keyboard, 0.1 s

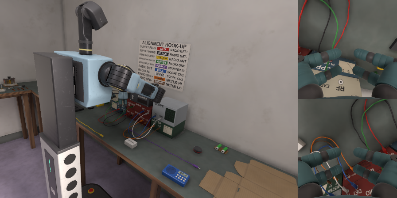R -150 465 1091, 0 100 0, -22 0 97, 19, tips 19 -17 109, 19 17 109, -19 18 109, -19 -18 109. L -306 490 1283, 1 100 4, -93 0 37, 19, tips 19 18 109, 19 -17 109, -19 -18 109, -19 17 109. Base. Camera 1403, 3 32 95, 100 -10 0

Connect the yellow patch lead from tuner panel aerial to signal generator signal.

R> a7 f1 s7 e3 L> a14 s5 q4 x1
